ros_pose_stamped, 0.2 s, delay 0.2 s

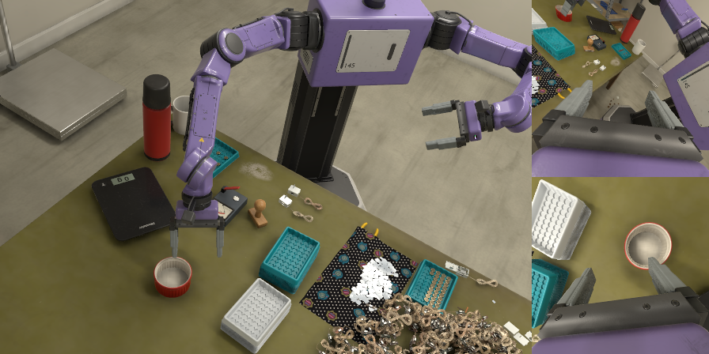R 631 -580 84, 41 -1 -91, -16 -99 -6, 94. L 459 39 281, -32 -82 -47, -94 21 28, 94. Camera 1382 -736 1168, -65 25 -72, 22 97 14
right_pose: {position: {x: 0.6309, y: -0.5800, z: 0.0836}, orientation: {x: -0.974, y: 0.085, z: -0.210, w: 0.013}}
right_gripper: {position: 0.0940}
left_pose: {position: {x: 0.4591, y: 0.0385, z: 0.2808}, orientation: {x: 0.589, y: -0.622, z: 0.219, w: 0.467}}
left_gripper: {position: 0.0940}

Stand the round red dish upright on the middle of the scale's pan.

right_pose: {position: {x: 0.6463, y: -0.5964, z: 0.0833}, orientation: {x: -0.970, y: 0.087, z: -0.226, w: -0.018}}
left_pose: {position: {x: 0.4588, y: 0.0387, z: 0.2808}, orientation: {x: 0.589, y: -0.622, z: 0.219, w: 0.468}}
